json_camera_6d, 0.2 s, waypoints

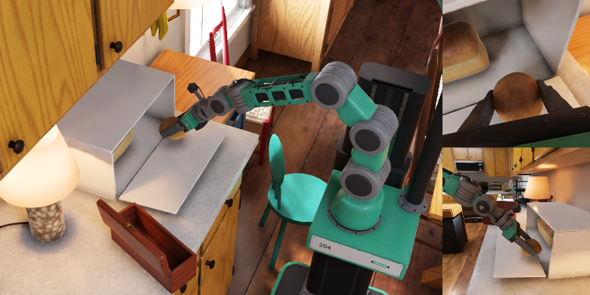R -163 -67 2093, -65 28 71, 49 -56 67, 73. Camera 2331, 5 -75 -66
{"arm": {"position": [-0.163, -0.067, 2.093], "rotation": [-0.586, -0.778, -0.229, 0.488, -0.563, 0.667], "gripper": 0.073}}

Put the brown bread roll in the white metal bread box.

{"arm": {"position": [-0.201, -0.081, 2.122], "rotation": [-0.580, -0.781, -0.231, 0.495, -0.563, 0.662], "gripper": 0.073}}
